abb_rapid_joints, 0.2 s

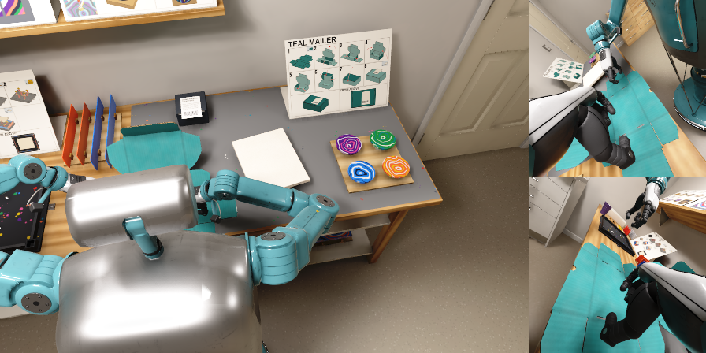R joints 55 37 -61 131 52 -64 11, 390 -12 868, 6 16 -98, 36 92 17, 31, tips 16 15 107, 16 78 108, 6 43 74. L joints -15 116 22 128 130 -43 -44, 384 237 963, -2 5 -100, -23 97 6, 30, tips 16 -15 107, 16 -78 108, 6 -43 74. Torso joints 234. Base. Camera -223 -181 1887, 57 -7 -82, -12 -99 0
T_ROB_R: MoveAbsJ [55.4,36.6,-60.8,130.6,52.2,-64.2,11.2], vmax, fine, tool0;
T_ROB_R: g_MoveTo 30.6;
T_ROB_R: Set_thumb [15.9,15.2,107.1];
T_ROB_R: Set_index [15.8,78.3,107.8];
T_ROB_R: Set_middle [6.1,43.4,74.4];
T_ROB_L: MoveAbsJ [-14.9,116.5,21.8,128.3,129.6,-43.3,-44.0], vmax, fine, tool0;
T_ROB_L: g_MoveTo 30.2;
T_ROB_L: Set_thumb [16.2,-15.5,107.1];
T_ROB_L: Set_index [16.1,-78.0,107.6];
T_ROB_L: Set_middle [6.1,-43.4,74.3];
Set_torso [234.0];
Set_base [0.0,0.0,0.0];

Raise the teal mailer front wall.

T_ROB_R: MoveAbsJ [55.4,36.7,-60.8,130.4,52.2,-64.1,11.0], vmax, fine, tool0;
T_ROB_R: g_MoveTo 31.2;
T_ROB_R: Set_thumb [16.6,15.2,107.1];
T_ROB_R: Set_index [15.4,78.2,107.6];
T_ROB_R: Set_middle [6.1,43.5,74.7];
T_ROB_L: MoveAbsJ [-15.2,116.6,22.0,128.2,129.7,-43.2,-44.1], vmax, fine, tool0;
T_ROB_L: Set_thumb [16.3,-15.3,107.0];
T_ROB_L: Set_index [16.1,-78.1,107.6];
T_ROB_L: Set_middle [6.1,-43.4,74.4];
Set_base [-46.7,28.7,0.9];
